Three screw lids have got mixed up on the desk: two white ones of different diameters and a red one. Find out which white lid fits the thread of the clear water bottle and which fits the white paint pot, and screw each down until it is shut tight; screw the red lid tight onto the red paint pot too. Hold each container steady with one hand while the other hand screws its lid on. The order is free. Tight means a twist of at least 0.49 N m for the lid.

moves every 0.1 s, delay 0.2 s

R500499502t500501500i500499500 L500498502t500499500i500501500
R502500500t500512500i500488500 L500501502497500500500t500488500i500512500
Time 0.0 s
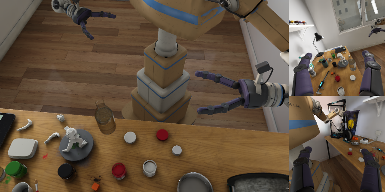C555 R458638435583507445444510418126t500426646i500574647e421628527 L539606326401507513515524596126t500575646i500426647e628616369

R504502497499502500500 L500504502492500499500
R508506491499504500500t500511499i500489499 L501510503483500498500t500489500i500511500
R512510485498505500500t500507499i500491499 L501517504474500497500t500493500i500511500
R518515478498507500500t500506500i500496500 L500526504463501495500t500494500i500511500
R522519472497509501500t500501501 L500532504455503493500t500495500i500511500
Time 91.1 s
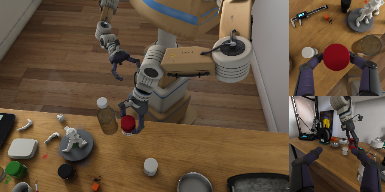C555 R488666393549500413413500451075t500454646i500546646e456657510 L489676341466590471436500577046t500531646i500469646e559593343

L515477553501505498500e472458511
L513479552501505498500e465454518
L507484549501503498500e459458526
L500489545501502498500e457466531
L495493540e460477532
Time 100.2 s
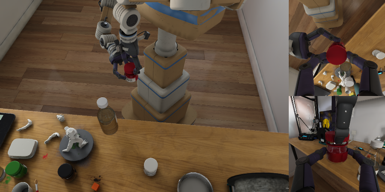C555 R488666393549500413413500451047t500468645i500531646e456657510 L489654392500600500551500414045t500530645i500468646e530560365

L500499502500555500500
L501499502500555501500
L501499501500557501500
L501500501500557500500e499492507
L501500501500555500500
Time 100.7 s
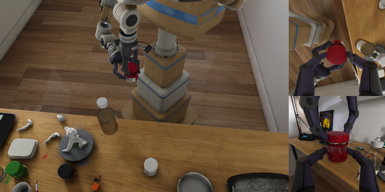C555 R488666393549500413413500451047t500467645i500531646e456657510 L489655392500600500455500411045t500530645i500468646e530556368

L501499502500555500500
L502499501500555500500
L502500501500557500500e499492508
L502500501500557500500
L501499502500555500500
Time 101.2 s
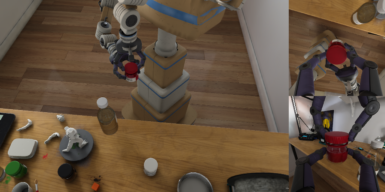C555 R489666393549500413413500451047t500467646i500531646e456657510 L489655392500600500400500502045t500530645i500468646e530551372

L501499502500556500500e499500501
L502499501500555500500
L502500501501556500500e500502497
L502499501500544500500
L502499501500522500500
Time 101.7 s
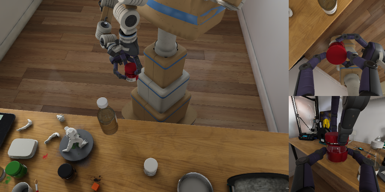C555 R489666393549500413413500451047t500467646i500531646e456657510 L489655392500600500448500586045t500530645i500468646e530550374

Le500504497
hold
hold
hold
Lt500482495i500528491
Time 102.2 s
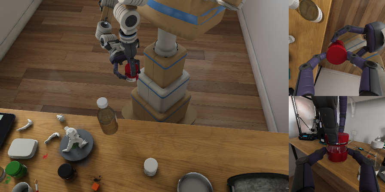C555 R489666393549500413413500451047t500467646i500531646e456657510 L489655392500600500476500597045t500530645i500468646e530550373

Lt500501500i500501500
Lt500502500i500498500
Lt500504500i500497500
Lt500509500i500492500
Lt500511500i500491500
Lt500508501i500493501
R501499501 Lt500503501i500497500
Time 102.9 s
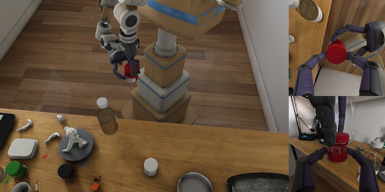C555 R488666393549500413413500451047t500467645i500531646e456657510 L490655392500600500476500597058t500537645i500462646e530550373

hold
Li500501500
L501499501500495502500
L501499501498487506500
L502499502495476510500
L503498503492464514500
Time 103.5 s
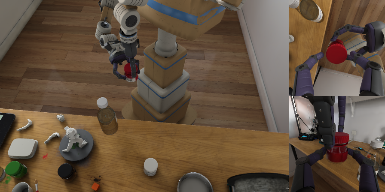C555 R488666393549500413413500451047t500467645i500531646e456657510 L489655392499600500473500596068t500543646i500458647e530550373

L503498504489456516500e487495521
L502499504485452515500e474495541
L500499504485458512500e469500548
L499499504488469508500e475506538
L500499502493480504500e484509522
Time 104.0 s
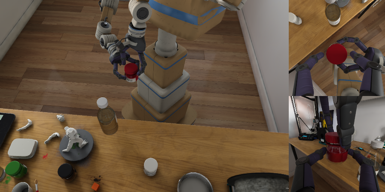C555 R489666392549500413413500451047t500467645i500531646e456657510 L490655392483596476420501560068t500543646i500458647e526548381

L502500501497491502500
hold
L503499500
hold
L501499500500500499500t500497500i500505500
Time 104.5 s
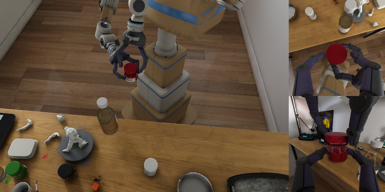C555 R488666393549500413413500451047t500467645i500531646e456657510 L489655393486591460405499532068t500543646i500458647e518551392

L500499499499501499500t500486498i500521497
L501499499499501499500t500495500i500505500
Lt500495500i500505500
Lt500494500i500508499
Lt500479495i500530491
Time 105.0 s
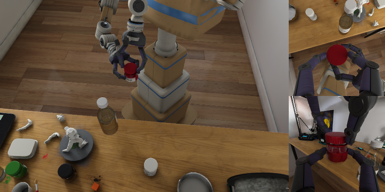C555 R488666393549500413413500451047t500467645i500531646e456657510 L489655392487591460406501533051t500535646i500468646e518551392

Lt500468488i500545479
Lt500465486i500548475
L501499501500504500500t500464485i500549474
L502499501500510500500
L503499500500515500500i500550474
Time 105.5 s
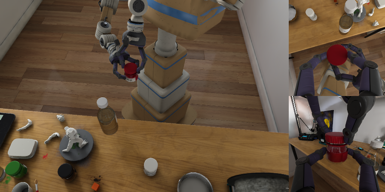C555 R488666393549500413413500451047t500467645i500531646e456657510 L489655392487591460406501533045t500532645i500470646e518551392

L503498500500517500500t500465486
L502498500501517500500
L502499500501517500500
L502499500500518500500
L502499500500517500500
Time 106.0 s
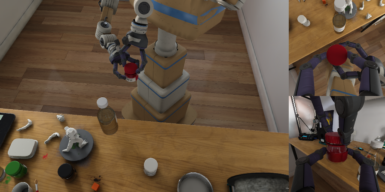C555 R488666393549500413413500451047t500467646i500531646e456657510 L489655392478591464417501555045t500531645i500470646e521550388

L502498500500517500500
L502498500500517501500
L502499500500515501500
L502499500500511500500
L502498501501508500500
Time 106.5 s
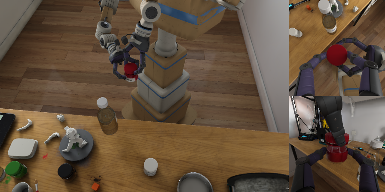C555 R488666393548500412412500452047t500467646i500531646e456657510 L490655392466591474440501580045t500531645i500470646e526550378

L501498501501508500500
L501498501500508500500
L502498501500508500500
L502498501500508500500e508500491
L501499500500509500500
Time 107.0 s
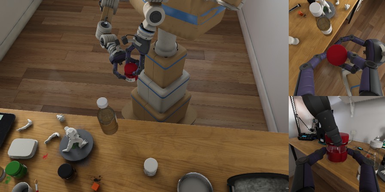C555 R488666393548500412412500452047t500467646i500530646e457657510 L490655392463591480453501588045t500531645i500470646e529551373

Ri500452475 L501498500500508500500
L501498501500506500500
L501498501500505500500
L501498501500505500500
L501499501500505500500
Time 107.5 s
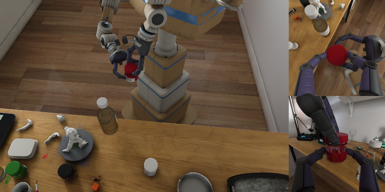C555 R488666392547500412412500453047t500465646i500529644e457657510 L490655392462591483461501592045t500532645i500470646e531551371

L501499501500505500500
hold
Ri500454477
hold
hold
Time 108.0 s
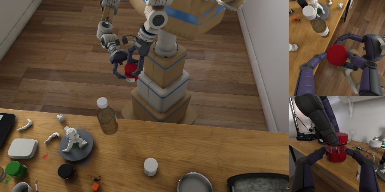C555 R488666392546500411411500454047t500465646i500529644e457658510 L490655392461591485464500593045t500532645i500470646e533551369

Rt500521495i500474493 L501498501
Rt500499500i500499501
Rt500498500i500501501
Rt500496500i500503501
Rt500491500i500511501
Rt500478499i500526501
Rt500479499i500529500
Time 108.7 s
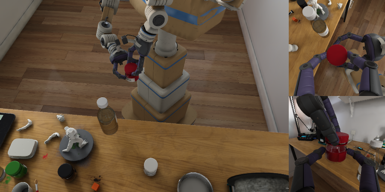C555 R488666393548500412412500452055t500461647i500532645e457657510 L490655392461591485466501594045t500531645i500470646e533551369

Rt500487499i500519500
Rt500497500i500507500
Rt500501500
Ri500499500
Ri500499500
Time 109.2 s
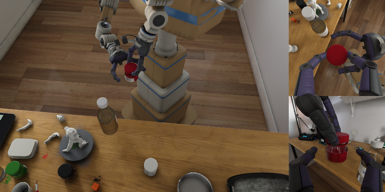C555 R488666393549500413413500451102t500440646i500559646e456657510 L490655392461591486467500594045t500531645i500470646e533551369

L502499500
L503499497500498500500
L505498492500497500500
L508498487
L511499482
L514499478
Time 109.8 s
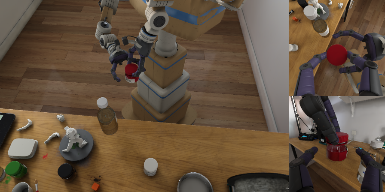C555 R488666393549500413413500451100t500442646i500558646e456657510 L491655390461591485464500593045t500531645i500470646e534551367

L511500480500499501500
L504502484
L498506484499498500500e509515485
L494510477499496500500e510522482
L492515468500495500500e516532477
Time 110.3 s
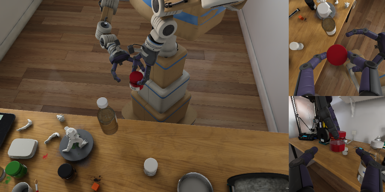C555 R489666392549500413413500451100t500442646i500558646e456657510 L495656380461591485463500593045t500531645i500470646e545554358

L490519459500494500500e518534478
L490521454499494501500e518534481
L490522452499494501500e515533485
L490522452499493501500
L489523452499493501500
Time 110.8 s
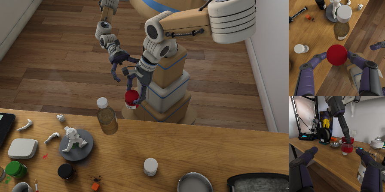C555 R488666392549500413413500451100t500442646i500558646e456657510 L490666358463591481454500589045t500531645i500470646e554573346

L488522453500493501500e500526496
L488521453500493501500e497526498
L488522452499493501500e492525501
L488522453499494501500
L488522456499494501500
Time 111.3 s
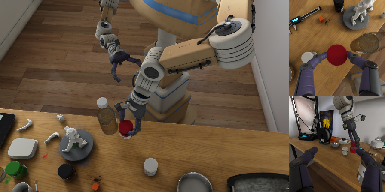C555 R488666392549500413413500451100t500442646i500558646e456657510 L485680332466591476443500582045t500531645i500470646e554586345

L488522460499494501500
L490524467499495501500
L492525477499497501500
L495524487499498501500
L496522494
